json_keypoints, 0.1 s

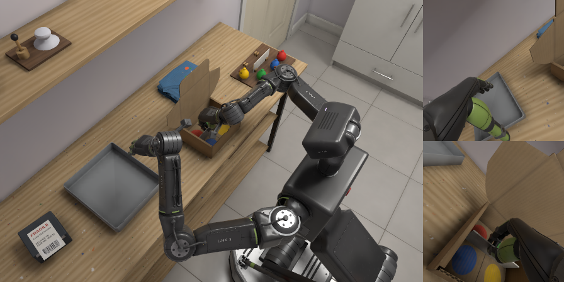R 505 -12 858, 6 -13 -99, 100 4 5, 0, tips 15 40 124, 23 55 125, 6 55 125, -10 43 56, -22 41 51. L 513 291 1007, 0 0 -100, -100 0 0, 96, tips 15 12 123, 21 -106 124, 4 -106 125, -13 -107 122, -28 -104 102. Base. Camera -9 693 2015, 33 -47 -82, -80 -61 3
{"right": {"points": [498.2, 4.3, 976.7, 495.3, -12.2, 857.5, 515.2, -11.5, 858.6], "thumb": [14.8, 40.3, 124.0], "index": [23.2, 55.1, 124.9], "middle": [5.6, 54.8, 125.1], "ring": [-10.1, 43.1, 55.6], "little": [-21.9, 41.3, 50.6]}, "left": {"points": [512.9, 290.9, 1126.7, 454.7, 290.6, 1006.8, 570.7, 290.6, 1006.5], "thumb": [15.1, 12.0, 123.1], "index": [21.1, -105.6, 124.2], "middle": [4.0, -106.2, 125.3], "ring": [-12.5, -106.9, 121.5], "little": [-28.1, -104.4, 102.2]}, "base": [0.0, 0.0, 0.000]}

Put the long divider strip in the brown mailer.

{"right": {"points": [498.2, 4.2, 976.8, 492.0, -12.4, 857.3, 518.4, -11.4, 858.8], "thumb": [14.8, 36.3, 124.0], "index": [23.2, 60.1, 124.9], "middle": [5.6, 59.8, 125.1], "ring": [-10.4, 42.5, 55.6], "little": [-21.5, 41.3, 50.6]}, "left": {"points": [513.1, 290.9, 1126.6, 454.9, 290.5, 1006.7, 570.9, 290.5, 1006.4]}, "base": [0.1, -0.1, 0.000]}
